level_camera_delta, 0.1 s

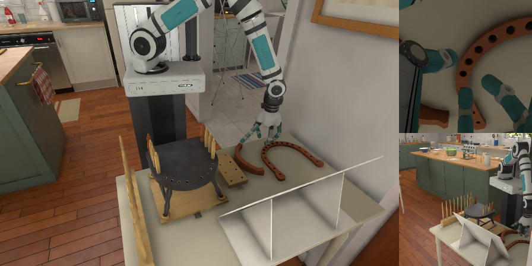R 296 591 797, -1 100 0, 61 0 -80, 38, tips 0 -27 147, 113 -37 129, 16 22 147, -16 22 147, -111 -36 131. Base. Camera 662, 0 58 82, 100 0 0

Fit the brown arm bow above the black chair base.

R519515508500487499499t500501500i500500500m500499500r500500500l498499498
